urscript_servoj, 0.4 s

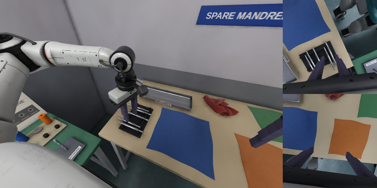R joints 114 62 -98 110 -75 98 -132, 411 -299 1030, 0 0 -100, 0 -100 0, 128. L joints 110 51 -101 123 -77 87 -36, 371 195 976, 0 0 -100, -96 28 -1, 40. Torso joints 353. Base. Head 25 40. Camera 147 36 1332, 70 32 -64, 42 -91 0
servoj([1.9824, 1.0896, -1.7087, 1.9239, -1.3131, 1.7178, -2.3007]) # right
rq_move(0) # right
servoj([1.9213, 0.8932, -1.7697, 2.1381, -1.3492, 1.5157, -0.6343]) # left
rq_move(175) # left
set_torso([0.353])
set_base([0.000, 0.000, 0.0000])
set_head([0.4355, 0.6973])

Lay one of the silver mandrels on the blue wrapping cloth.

servoj([1.9855, 1.0882, -1.7071, 1.9213, -1.3103, 1.7218, -2.3013]) # right
servoj([1.9582, 0.9293, -1.8275, 2.1774, -1.3520, 1.4937, -0.3760]) # left
set_torso([0.351])
set_base([0.000, 0.000, 0.0003])
